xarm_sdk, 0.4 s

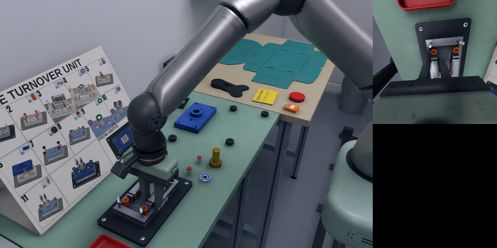R 485 351 905, 0 0 -100, 100 0 0, 23. Base. Camera 157 808 1467, 39 -74 -54, -88 -48 1
arm.set_servo_cartesian([484.6, 351.2, 904.5, -180.0, 0.1, 89.9])
arm.set_gripper_position(181)
base.move(0.0, 0.0, 0.0)

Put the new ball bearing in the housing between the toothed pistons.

arm.set_servo_cartesian([484.2, 349.9, 920.6, -180.0, 0.1, 89.4])
base.move(0.0, -0.2, 0.0)
